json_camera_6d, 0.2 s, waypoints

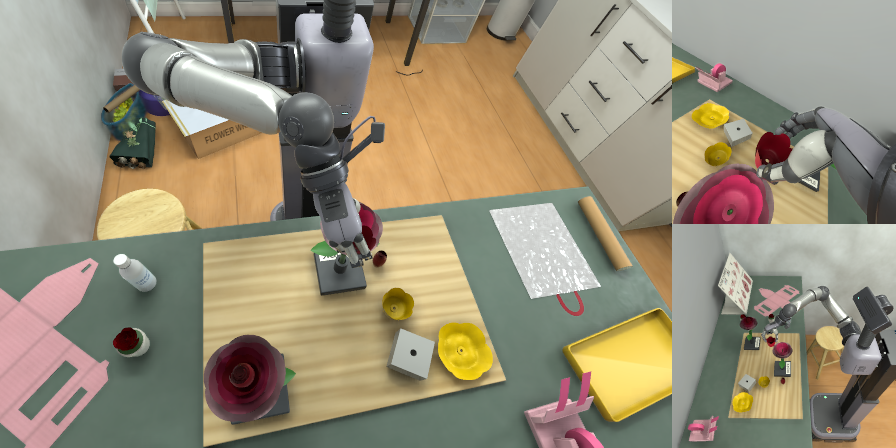R 38 28 529, 30 44 85, 11 87 -49, 45, tips 12 5 105, 20 62 106, 5 64 105, -8 35 50. Base. Camera 1713, 10 -49 -86
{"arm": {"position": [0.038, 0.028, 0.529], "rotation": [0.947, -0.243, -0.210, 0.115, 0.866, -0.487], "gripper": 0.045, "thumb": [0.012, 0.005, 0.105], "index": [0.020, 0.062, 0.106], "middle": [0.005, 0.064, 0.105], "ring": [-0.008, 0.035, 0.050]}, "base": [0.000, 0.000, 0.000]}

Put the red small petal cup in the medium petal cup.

{"arm": {"position": [0.038, -0.022, 0.550], "rotation": [0.937, -0.299, -0.181, 0.183, 0.861, -0.475], "gripper": 0.030, "thumb": [0.013, 0.010, 0.105], "index": [0.020, 0.058, 0.105], "middle": [0.005, 0.062, 0.105], "ring": [-0.008, 0.035, 0.050]}, "base": [0.000, 0.000, 0.000]}
